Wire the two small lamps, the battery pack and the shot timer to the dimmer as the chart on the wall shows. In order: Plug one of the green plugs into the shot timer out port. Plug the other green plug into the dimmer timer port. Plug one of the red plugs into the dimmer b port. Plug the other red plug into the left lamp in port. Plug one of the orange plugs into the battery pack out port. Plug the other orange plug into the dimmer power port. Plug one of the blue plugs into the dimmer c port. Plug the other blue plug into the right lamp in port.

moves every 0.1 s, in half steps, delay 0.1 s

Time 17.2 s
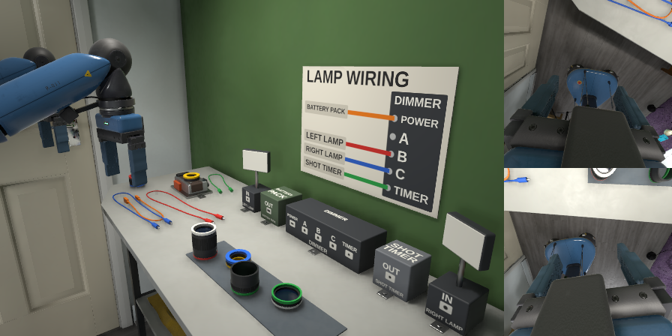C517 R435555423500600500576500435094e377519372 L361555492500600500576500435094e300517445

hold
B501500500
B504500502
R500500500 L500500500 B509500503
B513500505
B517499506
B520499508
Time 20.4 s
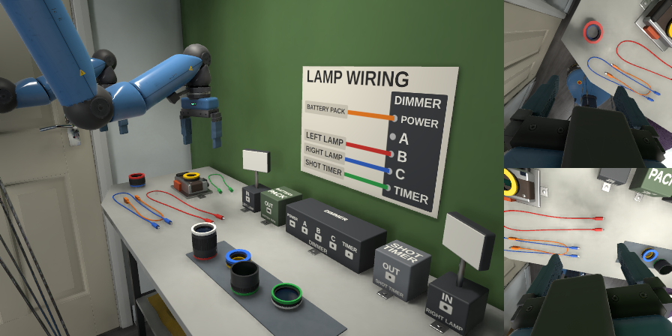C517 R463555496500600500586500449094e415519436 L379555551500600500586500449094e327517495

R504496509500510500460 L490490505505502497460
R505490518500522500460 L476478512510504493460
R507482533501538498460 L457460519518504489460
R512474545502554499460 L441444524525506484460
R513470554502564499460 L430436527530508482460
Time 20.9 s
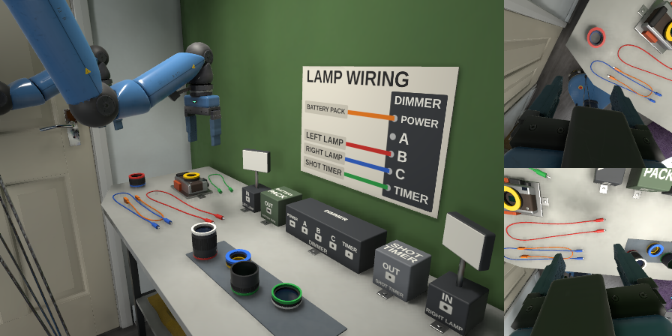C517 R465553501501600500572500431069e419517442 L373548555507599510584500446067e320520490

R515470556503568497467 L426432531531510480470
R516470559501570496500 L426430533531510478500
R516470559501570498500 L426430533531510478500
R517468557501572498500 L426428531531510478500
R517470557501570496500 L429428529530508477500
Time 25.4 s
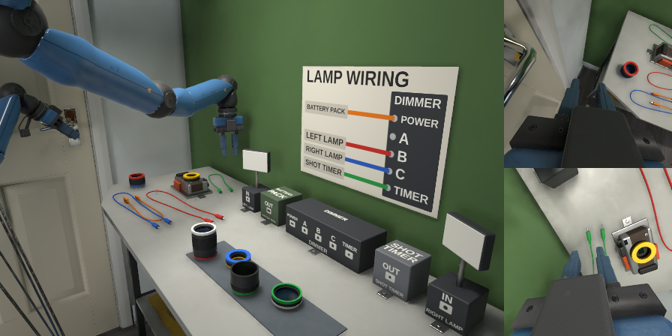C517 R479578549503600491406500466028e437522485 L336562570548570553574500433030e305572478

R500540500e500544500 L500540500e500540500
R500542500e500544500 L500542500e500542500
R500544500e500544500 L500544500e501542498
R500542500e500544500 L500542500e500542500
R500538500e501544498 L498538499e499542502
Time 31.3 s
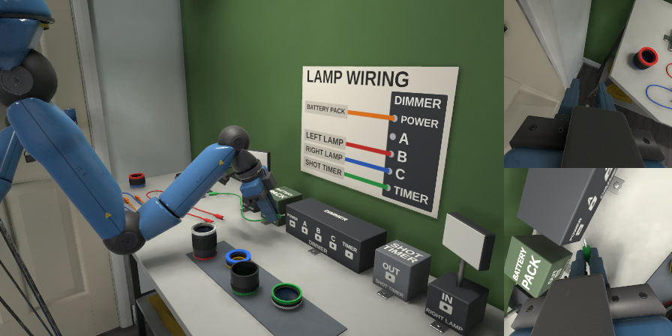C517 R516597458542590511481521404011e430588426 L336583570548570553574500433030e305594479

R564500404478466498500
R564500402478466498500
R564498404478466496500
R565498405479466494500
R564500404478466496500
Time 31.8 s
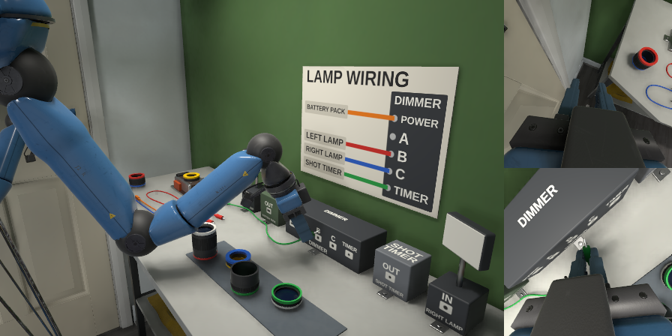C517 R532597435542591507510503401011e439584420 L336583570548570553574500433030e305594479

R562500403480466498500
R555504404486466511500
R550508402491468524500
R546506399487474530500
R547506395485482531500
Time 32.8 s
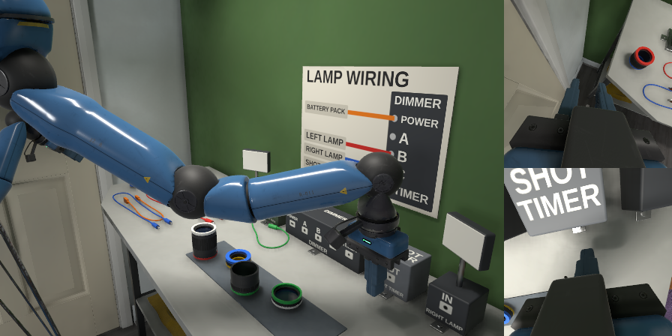C517 R556602394508600506555500417000e473553403 L337583569548570553574500432030e305594479

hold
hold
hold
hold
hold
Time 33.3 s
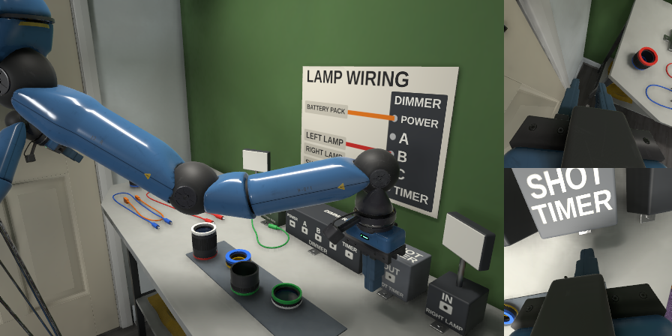C517 R556602395508600505556500417000e473553404 L336583570548570553574500433030e305594479

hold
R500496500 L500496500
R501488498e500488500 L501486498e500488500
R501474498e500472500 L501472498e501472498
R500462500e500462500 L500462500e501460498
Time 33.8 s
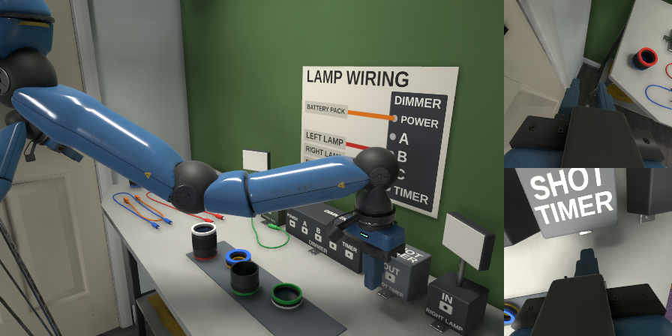C517 R556599396508600505556500417000e473550404 L336581570548570553574500433030e305591479

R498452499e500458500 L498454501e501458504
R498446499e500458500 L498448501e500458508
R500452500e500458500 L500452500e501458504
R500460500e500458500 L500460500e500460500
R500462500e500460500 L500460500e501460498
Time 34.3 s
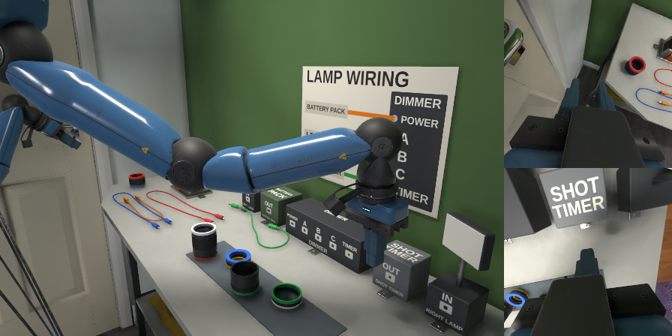C517 R556587396508600505556500417000e473539404 L336568570548570553574500433030e305580480

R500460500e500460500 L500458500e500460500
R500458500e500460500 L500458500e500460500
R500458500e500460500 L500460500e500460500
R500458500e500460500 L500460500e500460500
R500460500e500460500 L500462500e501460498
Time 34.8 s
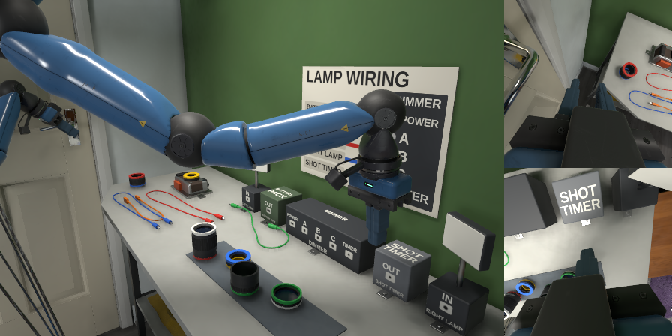C517 R556577396508600505556500417000e473530404 L336558570548570553574500433030e305571480

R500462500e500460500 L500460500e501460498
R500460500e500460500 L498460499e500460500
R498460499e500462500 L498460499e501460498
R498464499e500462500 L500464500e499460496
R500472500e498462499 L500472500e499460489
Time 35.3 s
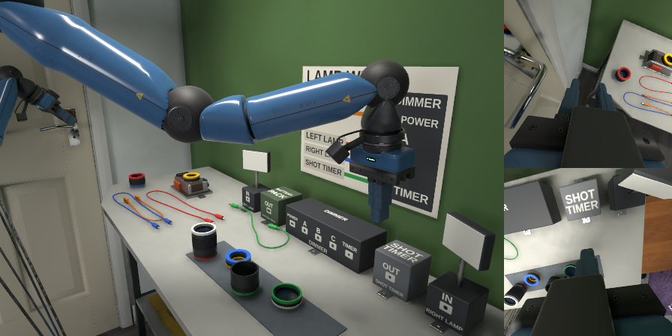C517 R556566396508600505556500417000e473519404 L336547570548570553574500433030e305560480

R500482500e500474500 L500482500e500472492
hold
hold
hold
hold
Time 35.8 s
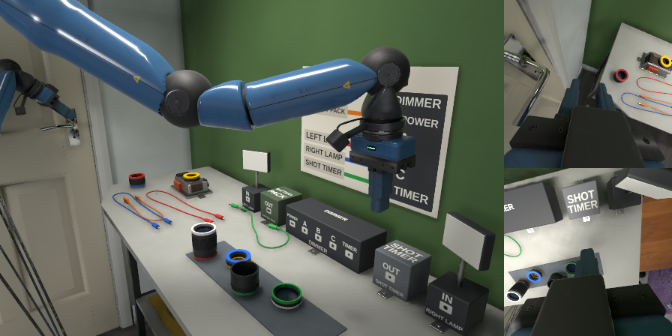C517 R556562396508600505556500417000e473513404 L336543570548570553574500433030e305554479

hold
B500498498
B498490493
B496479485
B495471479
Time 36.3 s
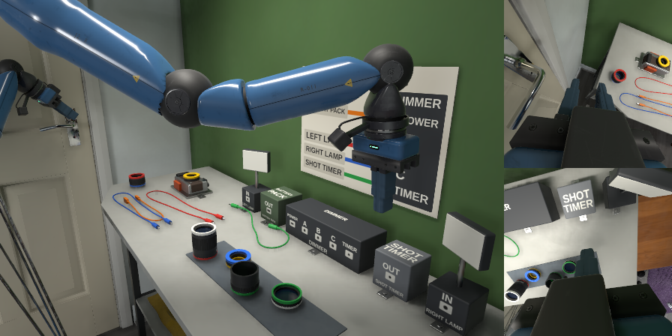C517 R557561392508600504554499416000e474513401 L339544569549570552573499431030e307554478

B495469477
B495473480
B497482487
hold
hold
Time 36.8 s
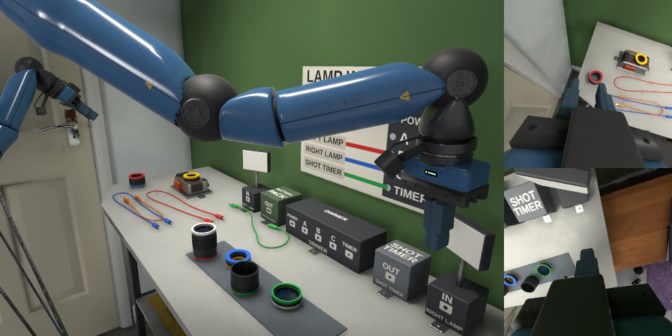C517 R566563366507600505549501413000e483513382 L361542558552570549568501427030e322554470

hold
hold
hold
hold
hold
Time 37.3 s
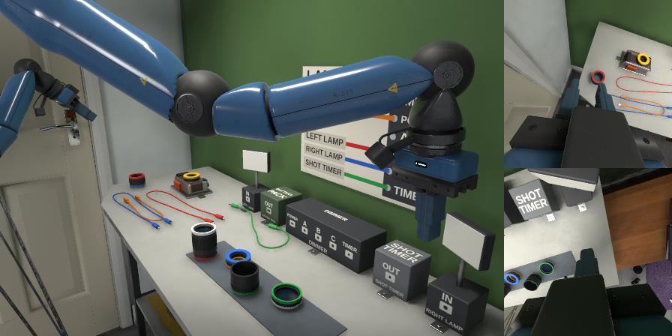C517 R564562368508600504549500413000e482513383 L359543560553570549568500427030e321554471

hold
hold
hold
R492506512500498500516
R485516529500496500500
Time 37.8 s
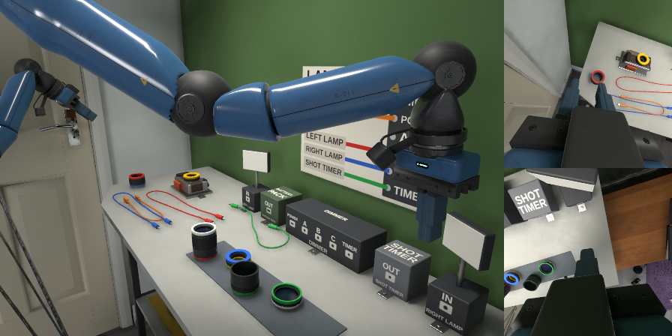C517 R564562369508600504549500413000e482514383 L359543560553570549568500427030e321554471

R474526553500492500500
R462530572500490500500
R453534588500490500500
R450536592500488500500
R450538592499486502500
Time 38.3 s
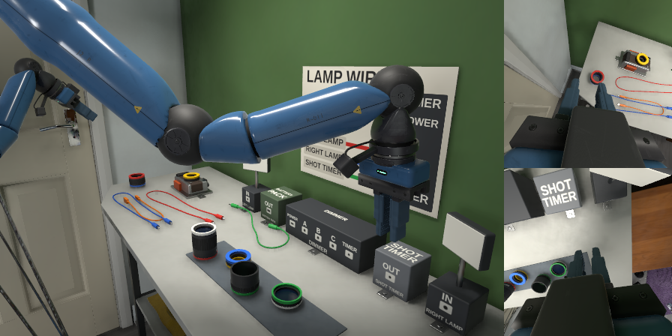C517 R555569386508600505556499417016e474526391 L359543560552570549568500427030e321554471

R452540592501488502500
R453540590502488501500
R453540590500488500500
R450538592500488500500
R450538592500488500500
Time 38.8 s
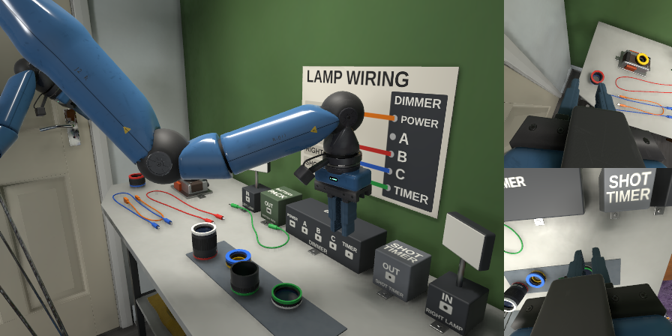C517 R541581415507600505566499425016e459539404 L359543559552570549568500427030e321554471

R450538592500486500500
R452538592502486501500
R452538592502488501500
R453538590500488500500
R454538587500488500500
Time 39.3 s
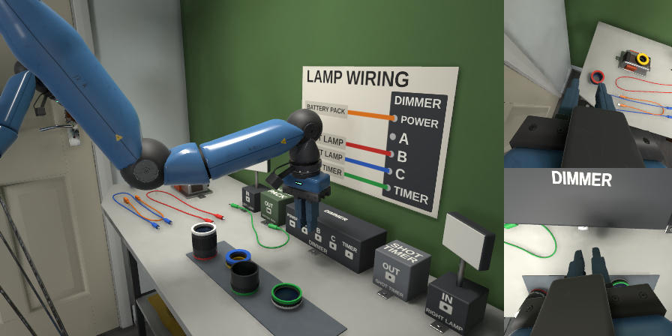C517 R527592440506600506575499434016e448544412 L359543559552570549568500427030e321554471

R458534579502490501500
R467524561502492501500
R479514538500494500500
R489508518
hold
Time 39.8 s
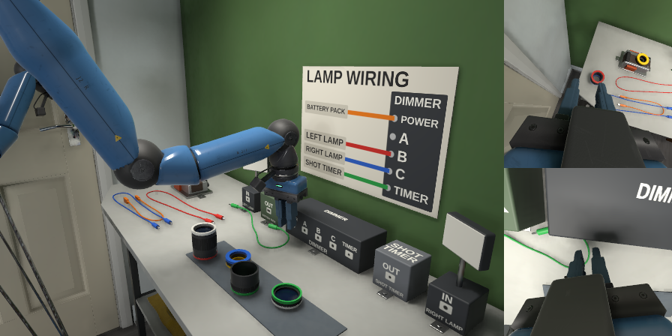C517 R520598454506600506579499439016e445545416 L359543560552570549568500427030e321554471

R500498500502500501500
hold
R500500500
R499508498498498501500
R498518493497498503500
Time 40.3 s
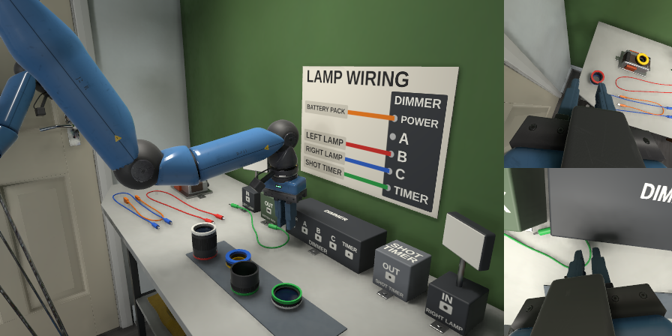C517 R520598454505600507579500439016e445545416 L359543560552570549568500427030e321554471

R498528493497498503500
R496536491497498503500
R496536493
R499532496498500501500
R499522498
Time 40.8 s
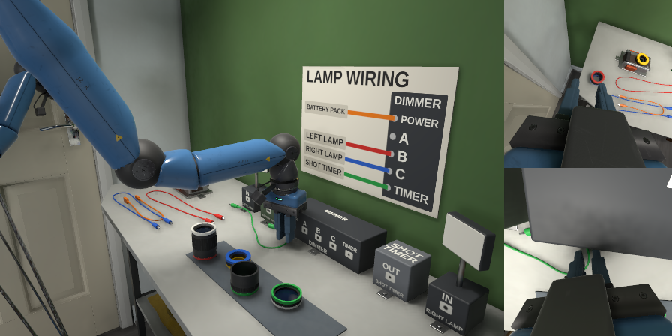C517 R519607452502600504580500440016e445545416 L359543560552570549568500427030e321554471

R500510500
R498504499
hold
R500500500
hold
R500500500500500500484
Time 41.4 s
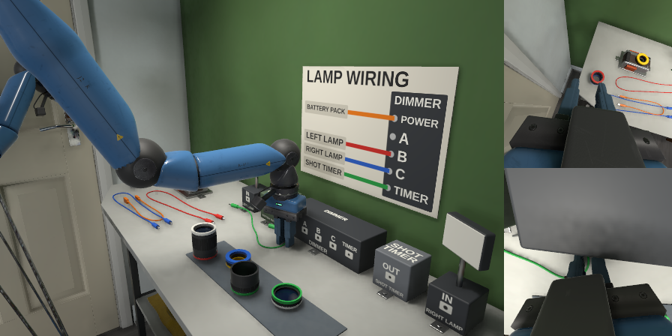C517 R519610452502600503580500440016e446545417 L359543560552570549568500427030e321554471

hold
hold
hold
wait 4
R501498498
hold
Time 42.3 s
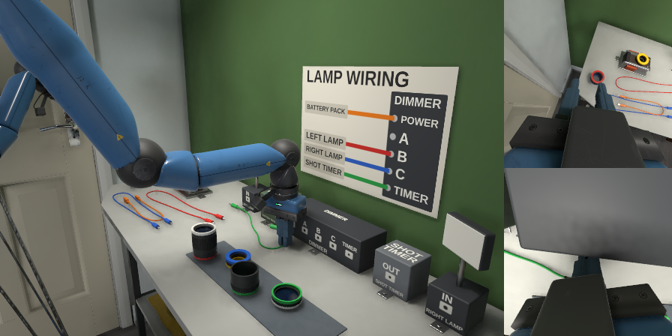C517 R519610452502600503580500440003e446545417 L359543560552570549568500427030e321554471

hold
hold
R500494500
R501486498
R500478494500498500500
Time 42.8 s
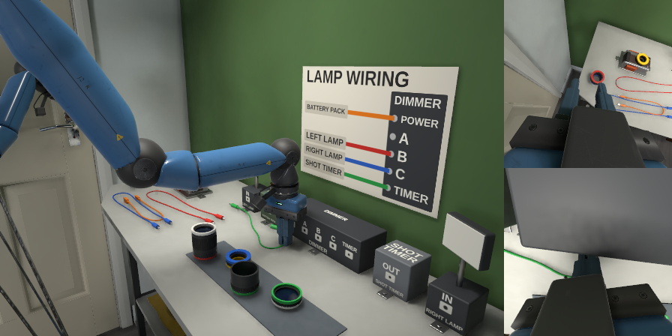C517 R519608452502600503580500440003e446545416 L359543560552570549568500427030e321554471

R501472484500494500500
R503476468500488500500
R506486452500484500500
R507494440500480500500
R509498432500478500500
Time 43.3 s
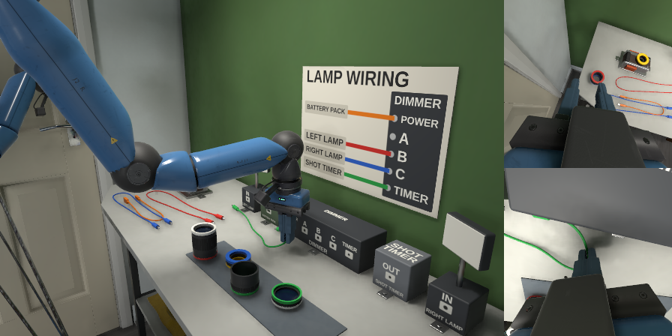C517 R520603442502600504587500451003e444546412 L359543560553570549568500427030e321554471

R511498428500478500500
R511498428500478500500
R508498429498476499500
R508500431498476499500
R508506438500480500500
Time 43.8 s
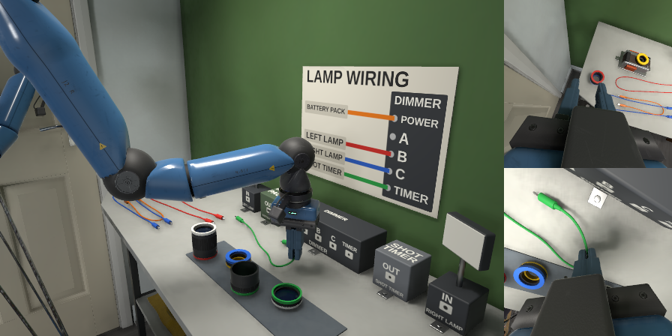C517 R522603424501600504595500469003e443547407 L359543560552570549568500427030e321554471

R506512450500484500500
R504518466498488499500
R501524482
R500522494500498500500
R500516500500500500513
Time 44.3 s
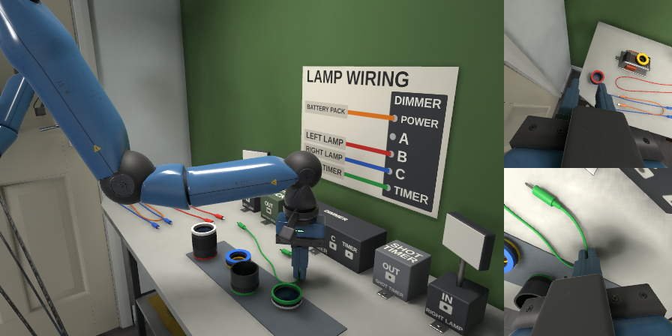C517 R524608414501600504598500480003e444547403 L359543560552570549568500427030e321554471

hold
hold
hold
hold
hold
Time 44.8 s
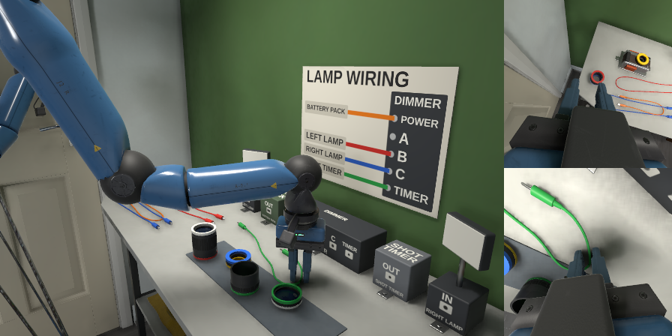C517 R524609414501600504598500480016e444547403 L359543560552570549568500427030e321554471

R500498500500500500504
R500492500
R500486500
R501476504502498501500
R500468513502494499508
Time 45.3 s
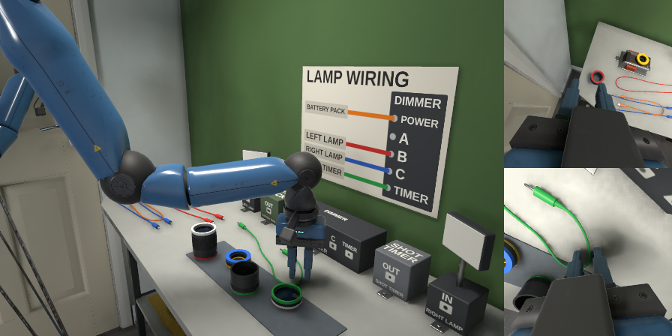C517 R524607414501600504598500480020e444547403 L359543560552570549568500427030e321554471

R504468530504488499500
R504474549506482500500
R508478567509478498500
R507484575511474499500
R505488574510474501500
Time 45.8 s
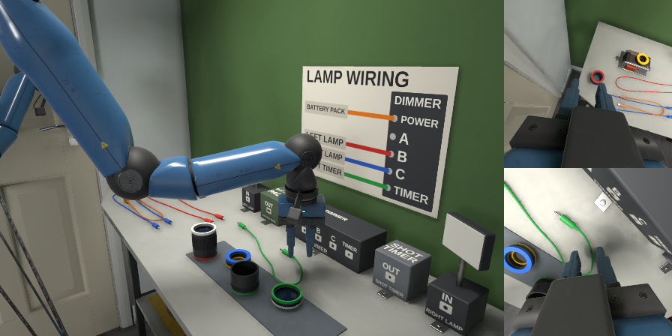C517 R525600427501599510600500495028e446546405 L359543560552570549568500427030e321554471

R503490568510476501500
R504492549508482500500
R502494530506488502500
R502496515
hold
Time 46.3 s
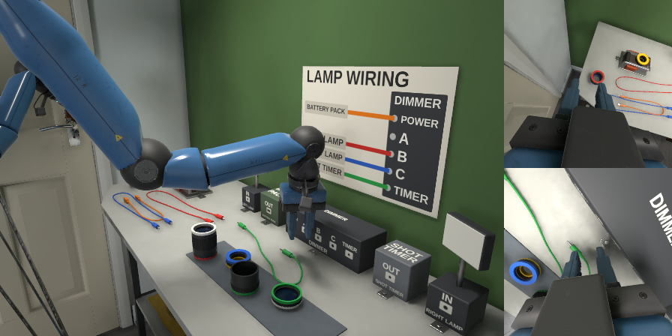C517 R526598441497598517599501513028e451543410 L359543560552570549568500427030e321554471

R500500500501500498500
hold
R498500499500500500500
R498500499500498500496
R497500497504490501500
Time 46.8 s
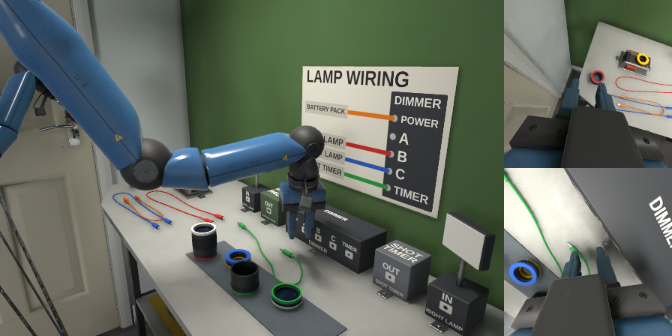C517 R526598441498598517599500513028e450543410 L359543560552570549568500427030e321554471

R491498495508476502500
R484498491512458503500
R478500489515446506500
R478506489515448506500
R482512491513458506500
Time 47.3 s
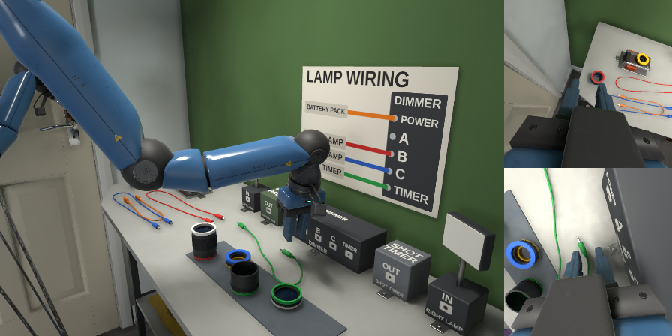C517 R522598439487596524589500546024e451543408 L359543560552570549568500427030e321554471

R488522492507474504500
R495532496501488502500
R498534499
R500532500500500500500
R500524500
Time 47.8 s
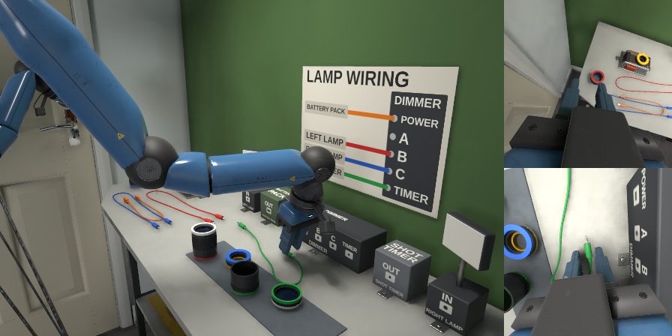C517 R520605438480595526580500560024e454542408 L359543560552570549568500427030e321554471

R500516500
hold
hold
R500500500
hold
R500500500500500500476
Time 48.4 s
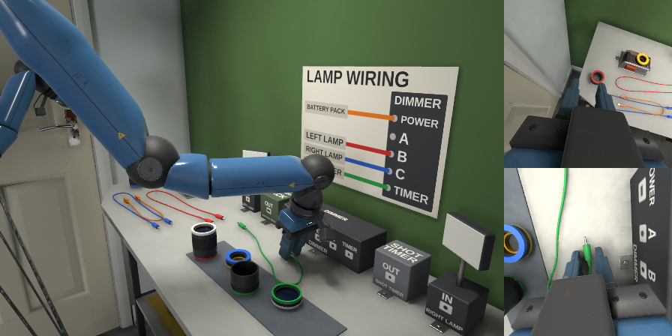C517 R520608438480595526580500560024e454542408 L359543560552570549568500427030e321554471

hold
hold
hold
hold
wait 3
R500490500
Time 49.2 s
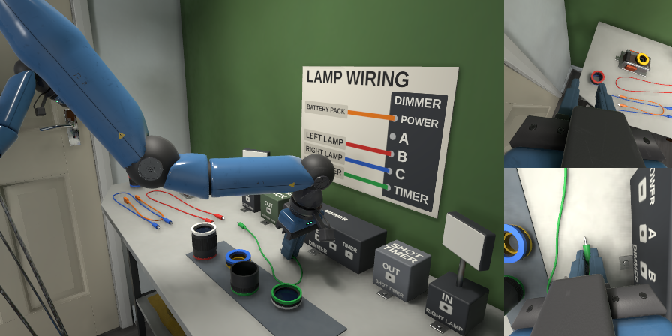C517 R520608438480595526580500560010e454542408 L359543560552570549568500427030e321554471

R501480498
R507466490500508500500
R516452480500520500500
R530440463500534500500
R542432450500546500500
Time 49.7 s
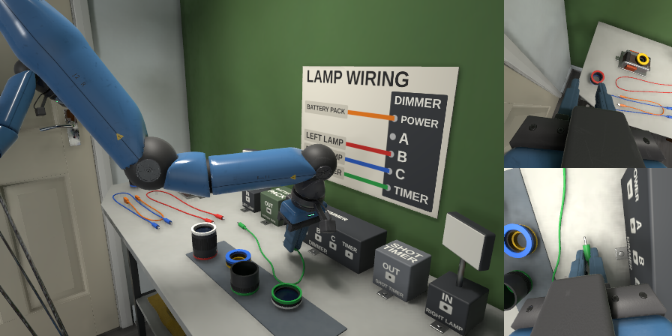C517 R522601436483595527584500554010e453542406 L359543560552570549568500427030e321554471

R548428441502554501500
R551428438500558500500
R552428436499560502500
R552430436499558502500
R550442437500558500500
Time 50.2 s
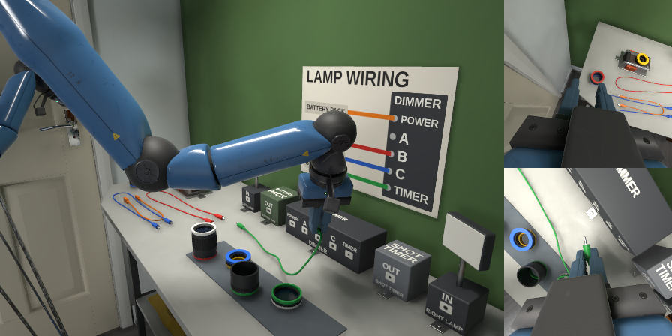C517 R535582420498595533600500506010e457540400 L359543559552570549568500427030e321554471

R547460441500558500500
R541500445500558500500
R538540449498560499500
R531572453498560499500
R527588458499558498500
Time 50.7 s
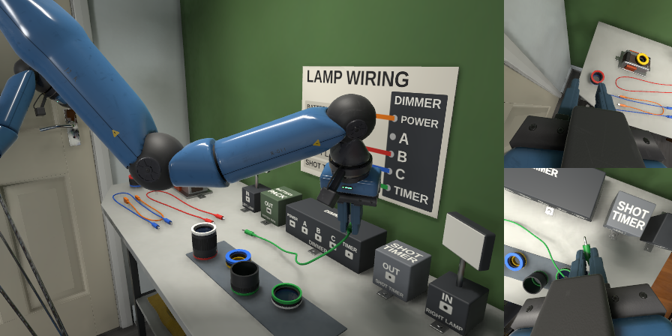C517 R547577404515595529587501452010e460538394 L359543559553570549568500427030e321554471

R527588464499552498500
R529576473501544498500
R530556490500528500500
R528536504498514499500
R522520511498506499500
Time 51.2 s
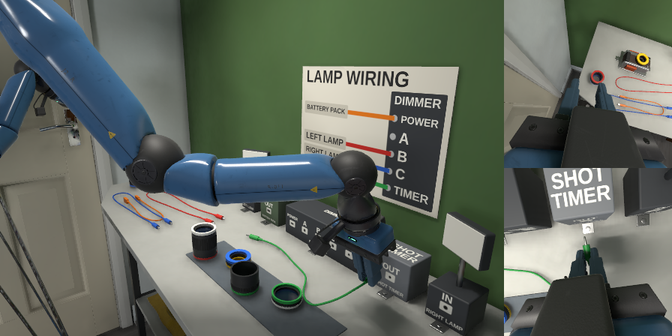C517 R555598395526595520559501419010e461538393 L359543559553570549568500427030e321554471

R512510510
R507502506
hold
hold
hold
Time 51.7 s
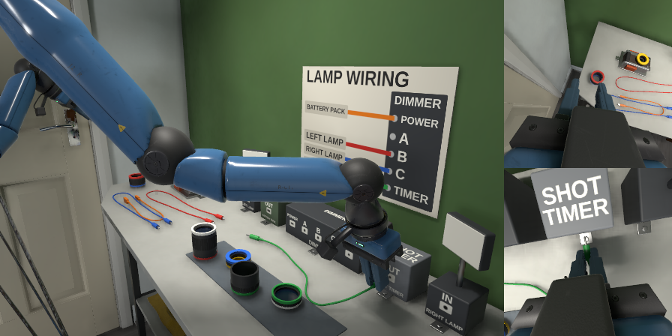C517 R559601397527595518557500418010e464535394 L359543560552570549568500427030e321554471

hold
R503500503501500498500
R507500506
R508500507
R508498507
R508498507
